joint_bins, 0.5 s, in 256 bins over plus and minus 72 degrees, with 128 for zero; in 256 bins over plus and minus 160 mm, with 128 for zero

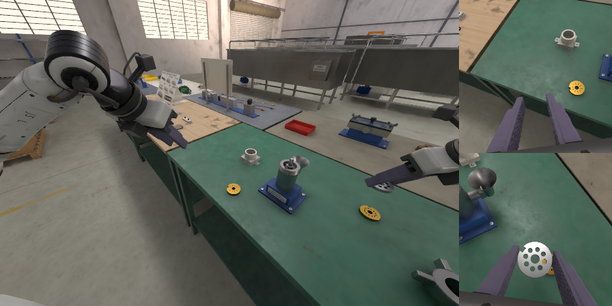R joints 67 49 -42 94 -110 92 9, 592 -282 173, 44 19 -88, 41 -91 0, 57. L joints 81 68 -48 127 -103 99 52, 468 300 260, 59 0 -81, 0 -100 0, 37. Torso joints 351. Camera 154 29 488, 78 27 -57, 32 -95 0

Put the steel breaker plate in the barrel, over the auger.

137 114 125 114 139 131 95 94 128 128 128 128 128 128 128 73 128
